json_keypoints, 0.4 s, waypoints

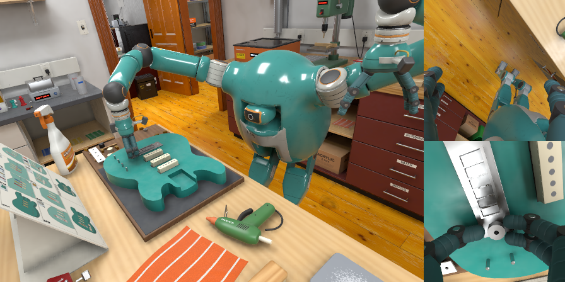R 517 -330 931, 0 0 -100, 47 88 0, 21, tips 0 -20 129, 12 18 130, -12 19 131. L 287 380 1134, 0 1 -100, 50 -87 0, 126, tips 0 75 145, 12 -74 147, -12 -74 147. Base. Camera 959 438 1397, -67 -57 -48, -60 79 -11
{"right": {"points": [517.0, -329.4, 1050.6, 507.2, -347.7, 930.6, 526.7, -311.6, 930.5], "thumb": [0.0, -19.6, 129.5], "index": [11.5, 17.6, 130.4], "middle": [-11.5, 19.4, 131.2]}, "left": {"points": [286.7, 379.0, 1254.1, 323.1, 316.4, 1133.8, 250.4, 443.1, 1134.5], "thumb": [0.0, 75.1, 145.4], "index": [11.5, -74.0, 146.6], "middle": [-11.5, -74.0, 146.6]}, "base": [0.0, 0.0, 0.000]}

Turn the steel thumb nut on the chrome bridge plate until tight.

{"right": {"points": [518.1, -329.1, 1051.9, 515.0, -350.2, 932.1, 518.6, -309.2, 931.8], "thumb": [0.0, -18.8, 129.4], "index": [11.5, 18.4, 130.4], "middle": [-11.5, 19.0, 130.8]}, "base": [-0.1, 0.1, 0.000]}
